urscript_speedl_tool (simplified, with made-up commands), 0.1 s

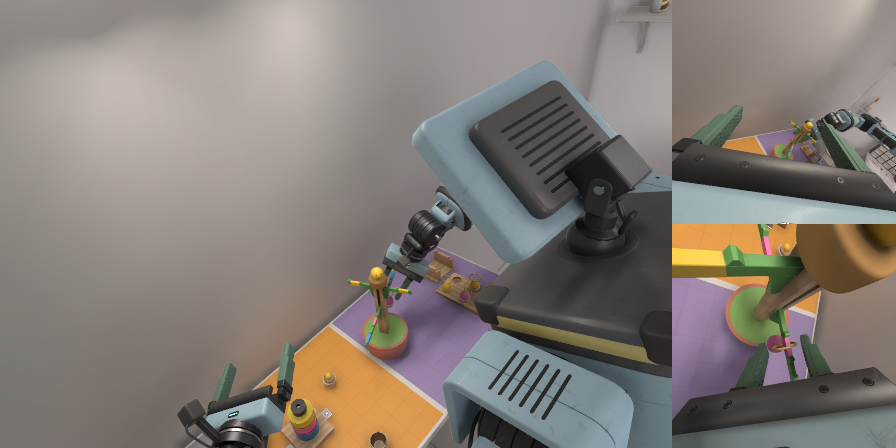R 18 797 764, -54 83 -15, -82 -47 32, 45. L -222 555 401, 3 7 100, 94 -34 -1, 110. Base. Camera 951, -9 58 81, 99 16 0

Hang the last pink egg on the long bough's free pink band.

right: speedl(in_tool([-0.010, -0.008, -0.086, -0.12, -0.31, 0.30]), a=5)
right: rq_move(151)
left: speedl(in_tool([0.000, 0.000, 0.000, 0.00, 0.00, 0.00]), a=5)
left: rq_move(0)
set_base([0.000, 0.000, 0.00])
